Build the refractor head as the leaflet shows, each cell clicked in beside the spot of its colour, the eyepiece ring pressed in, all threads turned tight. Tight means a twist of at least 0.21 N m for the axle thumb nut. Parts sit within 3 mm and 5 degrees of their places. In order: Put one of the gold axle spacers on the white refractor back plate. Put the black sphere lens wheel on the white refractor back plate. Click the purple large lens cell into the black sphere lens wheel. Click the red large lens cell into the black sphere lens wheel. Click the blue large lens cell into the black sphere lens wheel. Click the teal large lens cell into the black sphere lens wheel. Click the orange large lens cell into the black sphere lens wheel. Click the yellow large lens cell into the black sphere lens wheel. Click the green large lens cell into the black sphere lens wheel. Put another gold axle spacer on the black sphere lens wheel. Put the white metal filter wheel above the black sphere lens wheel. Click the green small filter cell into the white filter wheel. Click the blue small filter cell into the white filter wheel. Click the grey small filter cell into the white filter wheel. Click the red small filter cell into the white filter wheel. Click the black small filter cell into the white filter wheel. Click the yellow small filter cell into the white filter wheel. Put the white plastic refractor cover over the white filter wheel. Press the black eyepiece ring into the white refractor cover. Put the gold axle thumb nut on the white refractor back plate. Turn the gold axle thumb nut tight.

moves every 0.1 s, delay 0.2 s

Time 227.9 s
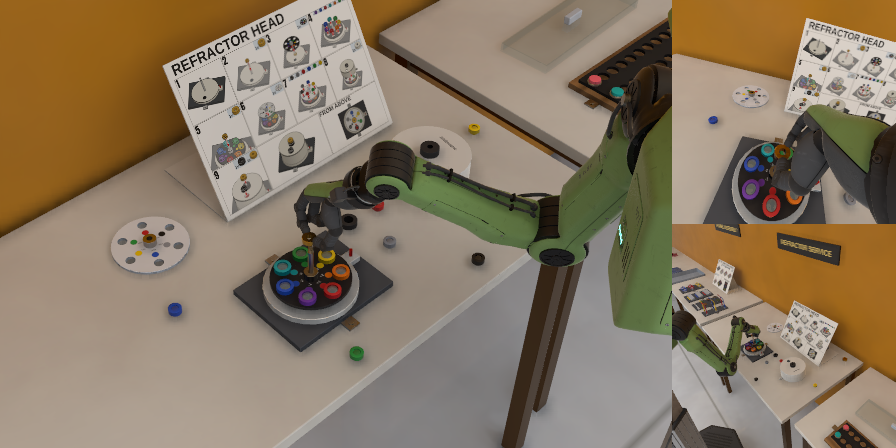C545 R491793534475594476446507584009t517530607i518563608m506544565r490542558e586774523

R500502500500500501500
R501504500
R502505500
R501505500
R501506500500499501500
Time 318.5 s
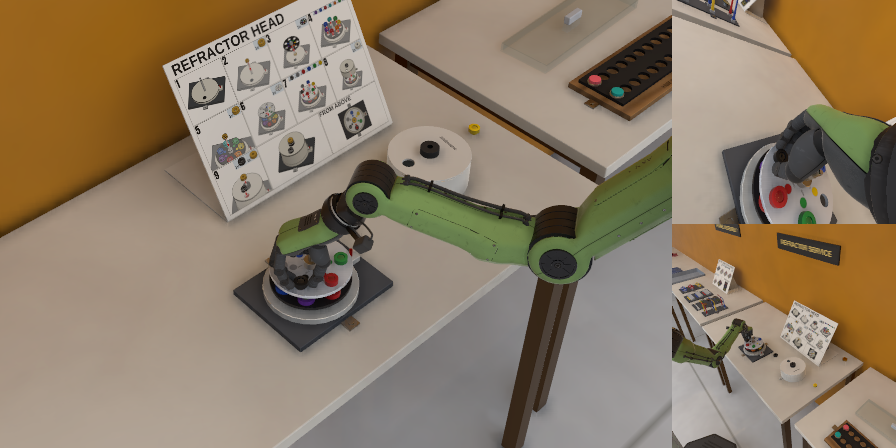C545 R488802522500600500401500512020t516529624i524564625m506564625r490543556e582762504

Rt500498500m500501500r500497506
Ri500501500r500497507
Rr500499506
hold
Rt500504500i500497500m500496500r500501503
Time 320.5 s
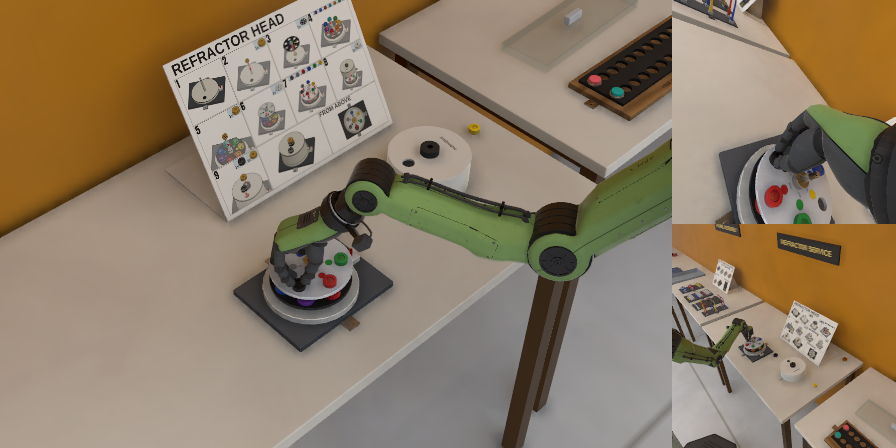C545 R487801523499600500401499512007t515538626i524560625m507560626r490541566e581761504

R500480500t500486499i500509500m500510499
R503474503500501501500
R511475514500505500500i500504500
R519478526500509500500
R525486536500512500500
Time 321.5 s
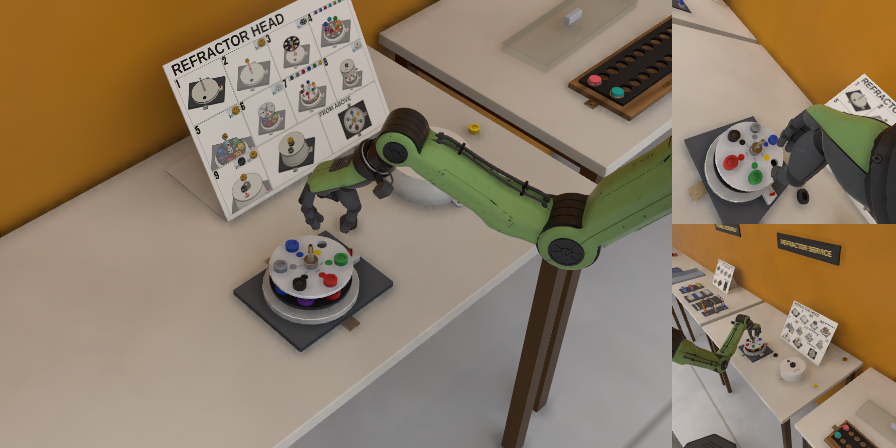C545 R501787542500600499407500536030t515524624i524569625m507570625r490541566e589765515

R528500541500517500500
R528500540500517499500
R527500539500517499500
R527500538501517500500
R526499537501517500500
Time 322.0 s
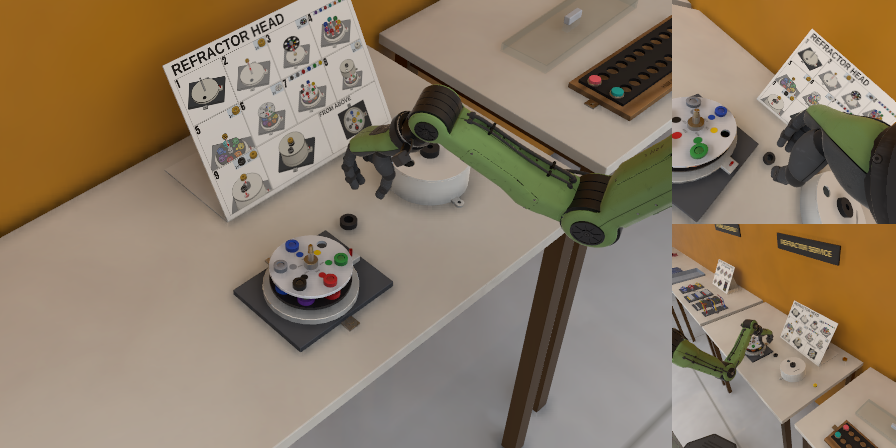C545 R515787562500600500421500562030t515524624i524569625m507570625r490541566e600767528

R525499536500517500500
R525500536500517500500
R525500535501517499500
R525500535500517499500
R525499534500517500500
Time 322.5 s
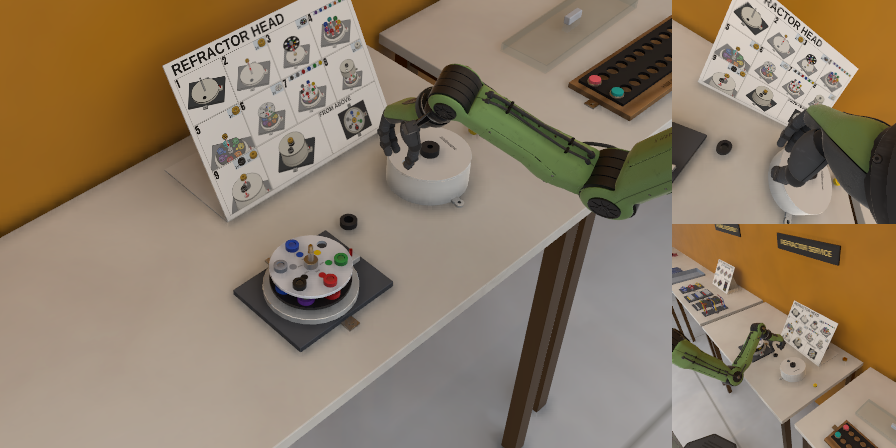C545 R529787582500600500445500584030t515524624i524569625m507570625r490541566e609764541

R524499534501517500500
R524500534501517500500
R524500533500517500500
R524499533500517499500
R525499534500517500500
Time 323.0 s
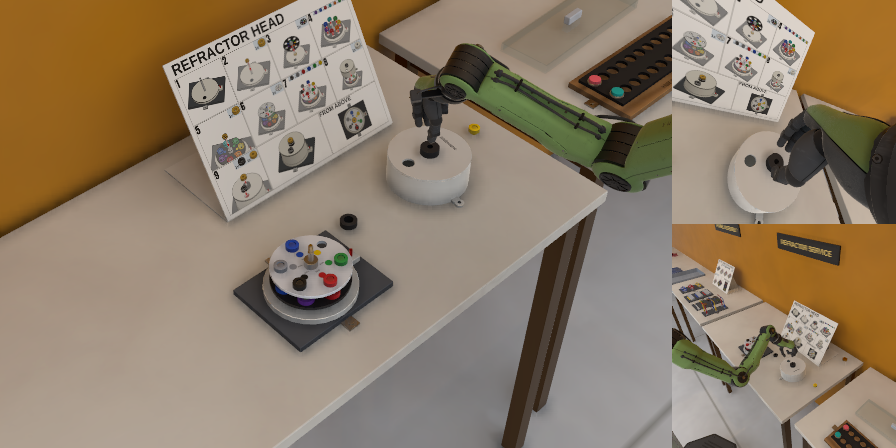C545 R543788602500600500478500598030t515524624i524569625m507570625r490541566e615759550

R525499535501517500500
R527499537501517500500
R528500539501517500500
R529504540500515500500
R528511539500512499500
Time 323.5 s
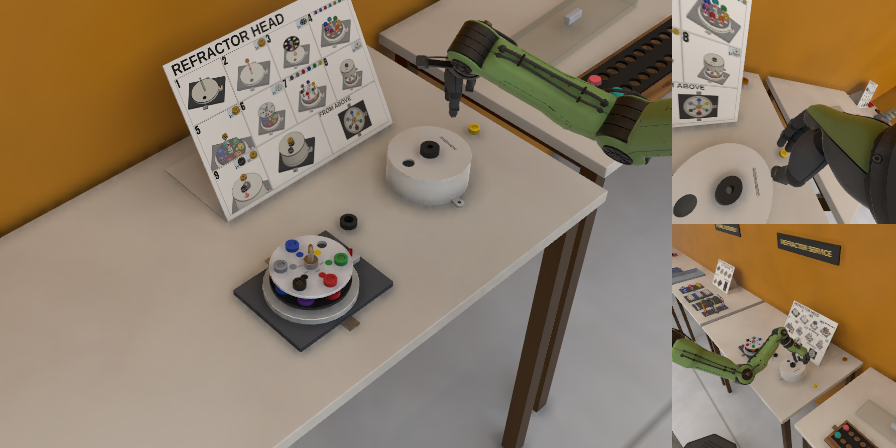C545 R556788621500600500511500599030t515524624i524570625m507570625r490541566e617752558

R523526531500505500500
R517538521501498500500
R509538510501494500500
R503530502501493500500
R500519499501494500500
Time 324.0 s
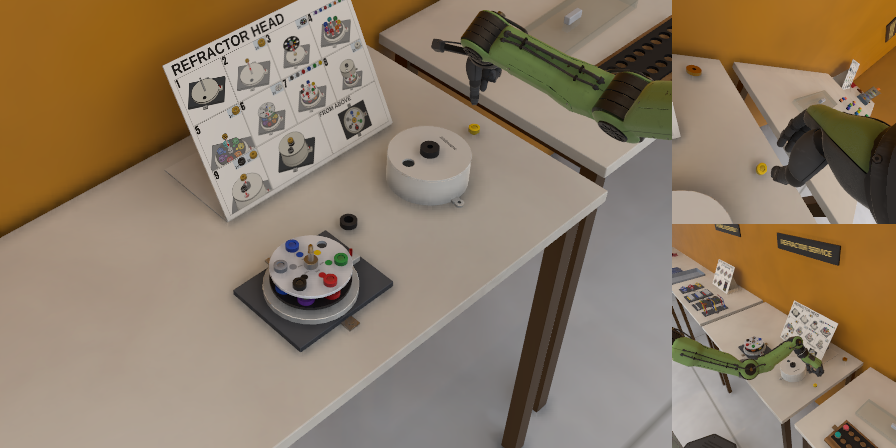C545 R568796639501600500527500596030t515524624i524570625m507570625r490541566e615746563

R500511499
R500505499500499500500
R500502499500499500500
hold
hold
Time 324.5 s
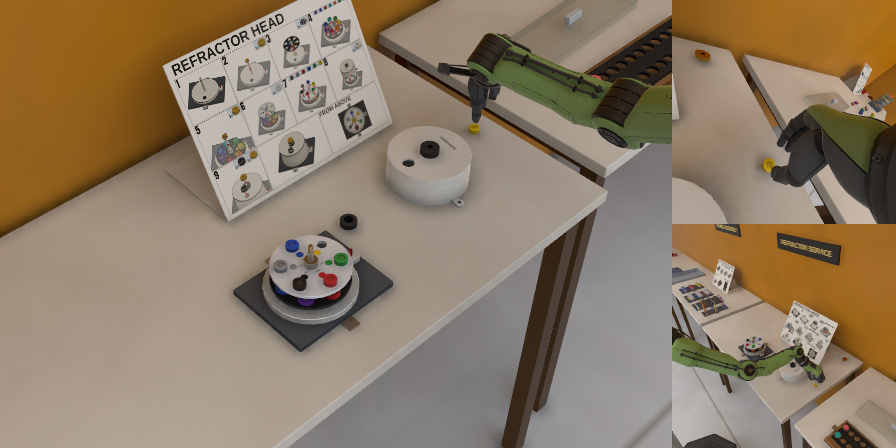C545 R570808641501600500519499598030t515524624i524570625m507570625r490541566e615748561

hold
R500500500
R500502500
R499509500500498500500
R499517500500496501500
R499520500500495501500
R500518500500495500500
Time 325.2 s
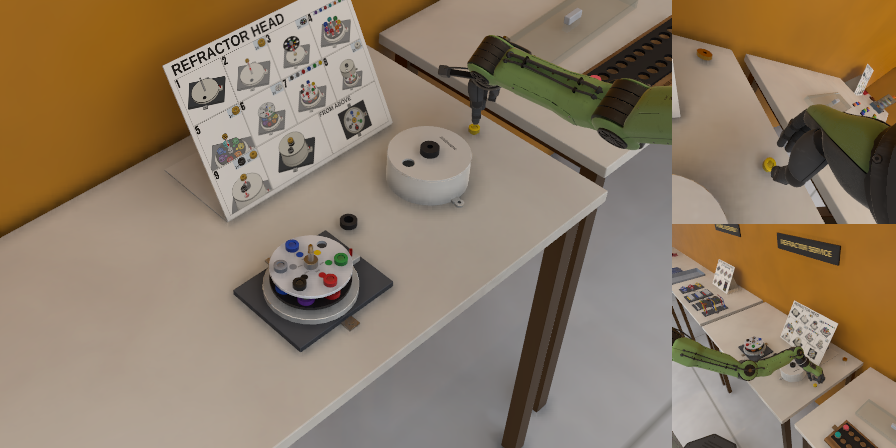C545 R570810641501600500517500599030t515524624i524570625m507570625r490541566e615748561

R500513500500496500500
R499508500500497500500
hold
R500501499
hold
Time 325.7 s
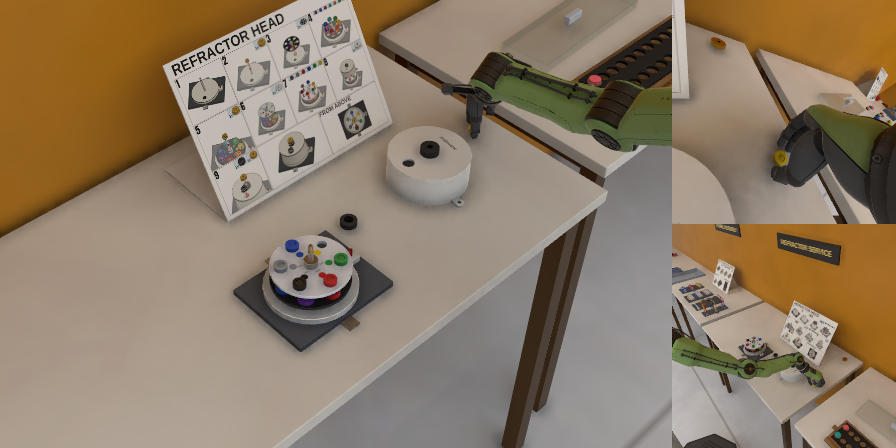C545 R569818641500600500509500600030t515524624i524570625m507570625r490541566e612748560

hold
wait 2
Rt500504501i500495500m500495500
hold
Rt500505500i500495500m500494500
Rt500506500i500495500m500494500
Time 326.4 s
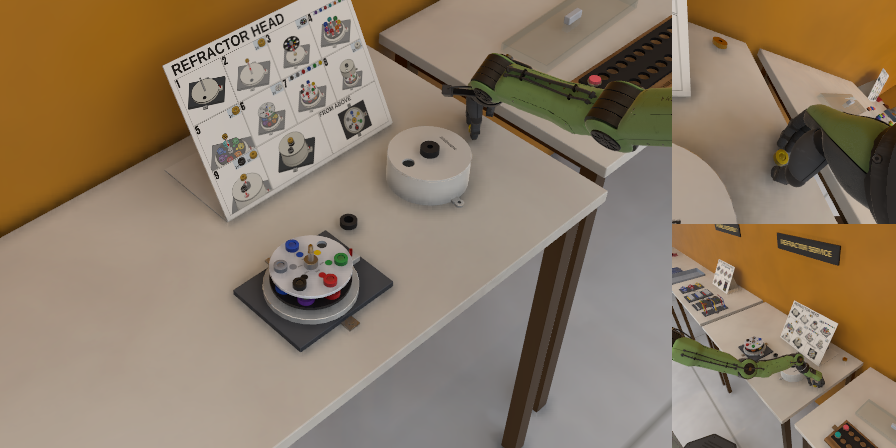C545 R569819640500600500508500600030t515524624i524569625m507570625r490541566e612748560

Ri500495500m500494500
Rt499500500i500495500m500499500
Rt500505498i500498499m500497498
R500500500t501512496i499497498m499495497r500500497
Rt502519494i499494498m499492497
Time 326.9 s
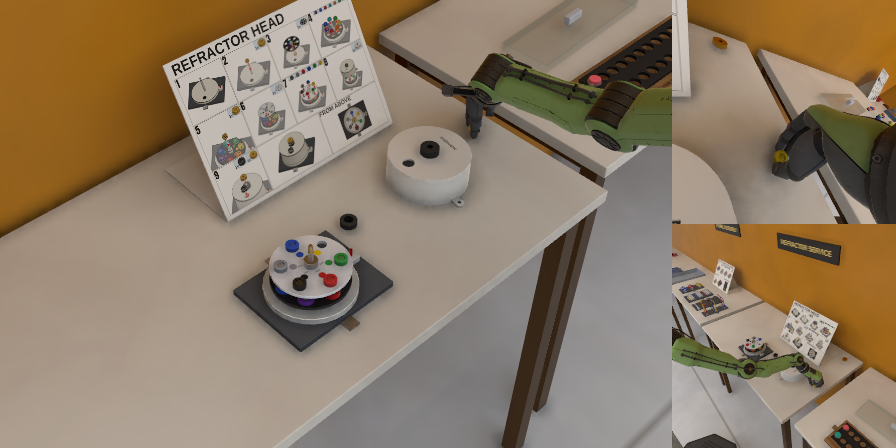C545 R569818640500600500508500600018t515529625i524561626m507562626r490541566e612748560

Ri498493498m499492497r500500497
R500494500500502500500i498492498r500500497
R500485500500505500500i498492497m500491496r500500497
R500474500500508500500r500500497
R499463499500510500500r500500497
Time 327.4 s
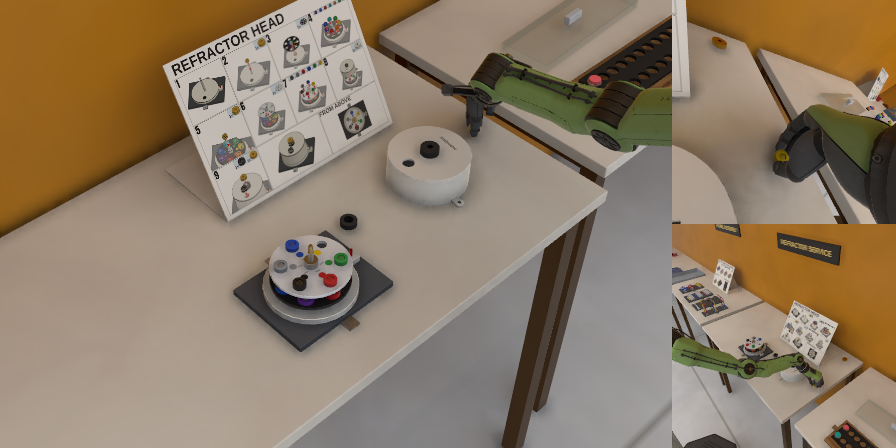C545 R569818641500600500510500600015t516532624i523562625m506562626r490541563e612748560

R495457493500510500500
R488457484500506500500t501516495r500501497
R481467474500499500500
R474480466500491499500
R471492462499486499500r500501499
